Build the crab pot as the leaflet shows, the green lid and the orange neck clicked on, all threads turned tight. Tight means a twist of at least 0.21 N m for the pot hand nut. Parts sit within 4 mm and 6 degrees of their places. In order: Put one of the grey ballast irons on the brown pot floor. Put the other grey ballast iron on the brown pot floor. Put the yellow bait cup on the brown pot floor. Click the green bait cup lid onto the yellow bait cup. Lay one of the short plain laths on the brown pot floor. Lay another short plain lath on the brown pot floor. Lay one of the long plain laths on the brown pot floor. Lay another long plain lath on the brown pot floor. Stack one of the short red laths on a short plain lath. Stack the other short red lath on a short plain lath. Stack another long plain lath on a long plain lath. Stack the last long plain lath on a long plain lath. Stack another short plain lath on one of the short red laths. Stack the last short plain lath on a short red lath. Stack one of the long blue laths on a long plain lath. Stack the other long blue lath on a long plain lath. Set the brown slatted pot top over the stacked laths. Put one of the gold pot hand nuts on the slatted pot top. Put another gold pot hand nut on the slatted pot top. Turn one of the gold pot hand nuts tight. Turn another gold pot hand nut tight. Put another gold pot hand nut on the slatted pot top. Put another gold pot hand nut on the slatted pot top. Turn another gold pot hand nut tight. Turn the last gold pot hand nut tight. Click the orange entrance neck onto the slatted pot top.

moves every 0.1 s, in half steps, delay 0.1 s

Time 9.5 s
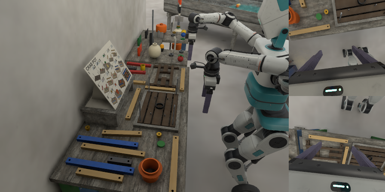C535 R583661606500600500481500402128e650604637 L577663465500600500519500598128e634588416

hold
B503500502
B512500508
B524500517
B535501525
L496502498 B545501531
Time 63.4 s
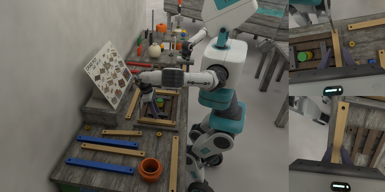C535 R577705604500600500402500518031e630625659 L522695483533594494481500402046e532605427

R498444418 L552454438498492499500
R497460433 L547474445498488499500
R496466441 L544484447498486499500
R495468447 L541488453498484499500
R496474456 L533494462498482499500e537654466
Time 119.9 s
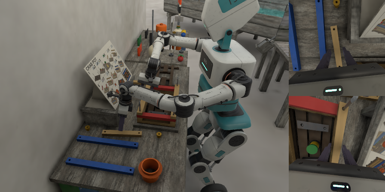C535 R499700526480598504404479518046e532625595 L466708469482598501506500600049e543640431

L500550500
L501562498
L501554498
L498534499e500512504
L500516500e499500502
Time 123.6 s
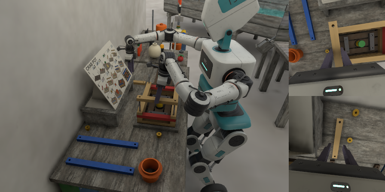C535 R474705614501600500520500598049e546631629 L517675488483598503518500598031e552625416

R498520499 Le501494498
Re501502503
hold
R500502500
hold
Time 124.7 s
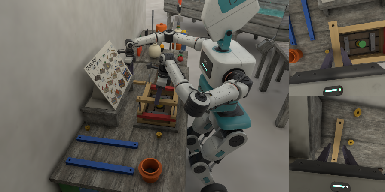C535 R473708614500600500519500598049e546631629 L517677488483598503518500598031e552626416

L500514500
L500508500
L500502500
hold
hold
L500506500
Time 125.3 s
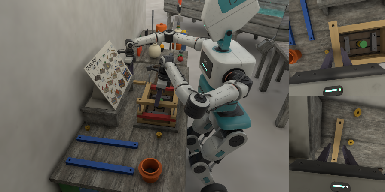C535 R473708614500600500519500598049e546631629 L517680488483598503518500598031e552627416

L500514500e502502496
L500520500e502504495
L500520500e502506496
L500512500
hold
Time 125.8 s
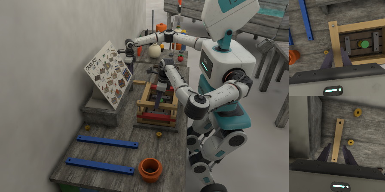C535 R473708614500600500519500598049e546631629 L517684488483598503518500598031e553629415

hold
hold
R500514500 L500510500
R500532500 L500524500
R500552500 L500540500
R500562500 L500548500
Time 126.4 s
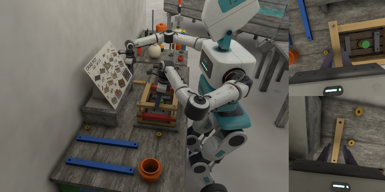C535 R473712614500600500519500598049e546634628 L517688488483598503518500598031e552631415

R500554500 L500542500
R500534500 L500526500
R501516498 L502512501
hold
R500500500 L500502500
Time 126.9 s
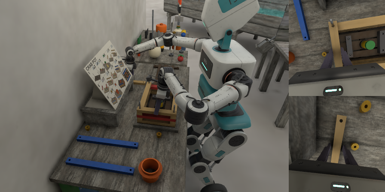C535 R474723614500600500519500598049e545638627 L517695488483598503518500598031e553634415

R499498502500500500468 L500502500500500500515
hold
hold
hold
hold
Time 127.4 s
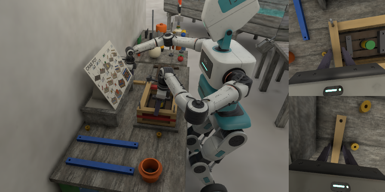C535 R473723614500600500519500598031e545638627 L517696488483598503518500598046e553635415

hold
hold
hold
R500486500 L499484497
R504466502 L494464493
R516438507 L479442478
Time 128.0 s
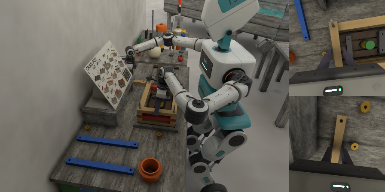C535 R474717615500600500519500598031e546636628 L516690486483598503518500598046e553633414

R534418511 L463432457500500500503
R557412506 L443446432
R574416492 L427470414e527486470
R582422474 L421492407
R584428459 L419508408499500502500
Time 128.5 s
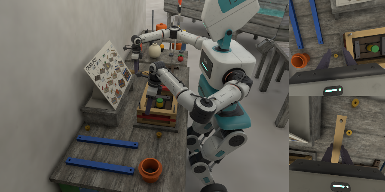C535 R490697613499600500519500598031e560627642 L500680468483599504518500598049e558628408

R582436445 L419520408
R580444435 L421526407
R580450426 L419532408499500506500
R578454421 L417536412501500512500
R573456417 L417538412501500518500
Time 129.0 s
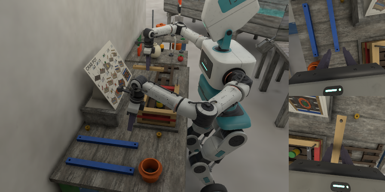C535 R511681595499600501519500598031e566622646 L478687443480598505519499598049e559633408

R571460411e485472484 L417542412501500522500e505518494
R570466409e476468476 L416544414504500526500
R566472407e467470467 L417546416505500528500
R558480416e467472465 L421548422504500530500
R546492428 L429550433503500528500
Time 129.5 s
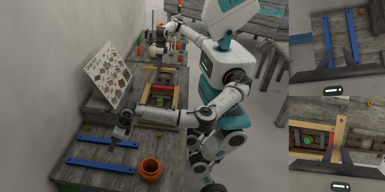C535 R529673572499600501519499598031e560614640 L456699420459591509519499598049e559640408

R526508457 L451540454502500519500
R509520484 L472530474
R503518497 L486516492498498504500
hold
L500502500499500502500
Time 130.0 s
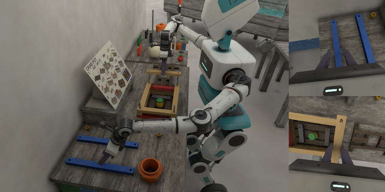C535 R533676566500600500519500598031e557614637 L449706412451587509519500598049e557644411

hold
hold
hold
hold
R498506499
R500512500
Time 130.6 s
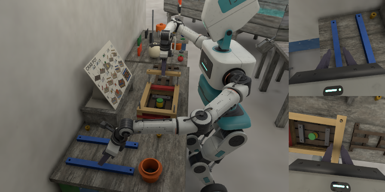C535 R533676566500600500519500598031e557615637 L449706412451587509519500598049e557644410

R499514502
R499514502
R500514500
R501514498
hold
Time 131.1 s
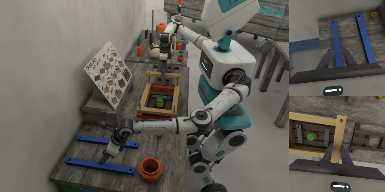C535 R533680566500600500519500598031e557616637 L449706412451587509519500598049e557644410

R500502500
hold
hold
R502508501
R502516501500498500500
R500518500
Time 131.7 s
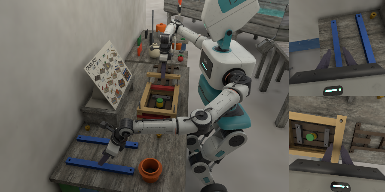C535 R533682566500600500519500598031e557617638 L449706412451587509519500598049e557644410

R500518500
R500512500
hold
hold
R500510500 L500516500
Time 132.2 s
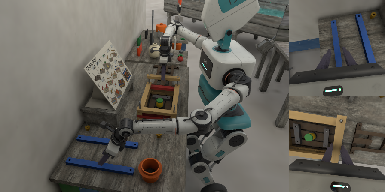C535 R533685566500600500518500598031e556618638 L449706412451587509519500598049e557644410

R500522500 L500532500
R500538500 L498552499
R500548500 L498562499
R500542500 L501552498
R500526500 L500534500
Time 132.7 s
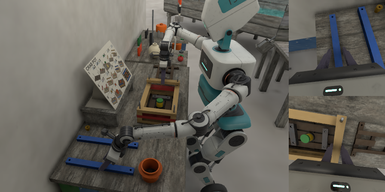C535 R533695566500600500518500598031e555623638 L449719412451587510519500598049e556650413

R500512500 L500516500
R500504500
hold
R500502500500500500515 L501500498500500500468
hold
hold
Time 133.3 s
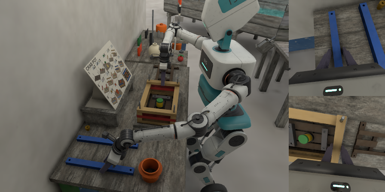C535 R533696566500600500518500598031e555624638 L449721412451586509519500598049e556651414

hold
hold
hold
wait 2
R500486500 L500484500
R500468504e507480503 L501464503
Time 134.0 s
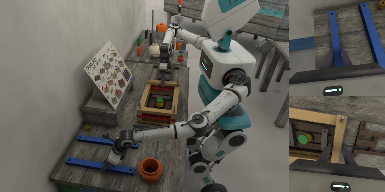C535 R533696566500600500518500598046e555623638 L449721412451587509519500598031e556651413

R502446519500488500500 L508432510
R503434537500474500510 L521408521
R508450561500450500500 L537400534e539456452
R510478579500428500500 L550406549e541452453
R511506586500418500500 L560416562e542464460
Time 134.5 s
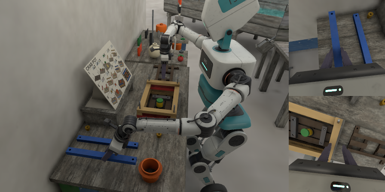C535 R534683579500600499482501598046e567622647 L456697419450586509519501598031e564640403

R511522586502416501500 L567426570e539472467
R509534586502416501500 L571436576
R509544586503418499500 L574446580
R511552586503418499500 L575450582501506498500
R509558586500418500500 L578456586501512498500
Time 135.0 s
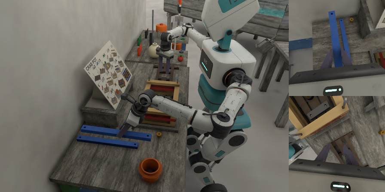C535 R537691600500600500422500563056e589631657 L474681438450586509519501598031e573634396

R507558576500430500500 L579462588501522498500
R507554562502446501500 L580466591501532498500
R506544540502466501500 L581472594501542498500
R503532521500486500500 L582474596503552499500e505490498
R501516507500496500500 L583478597503560499500e502486501
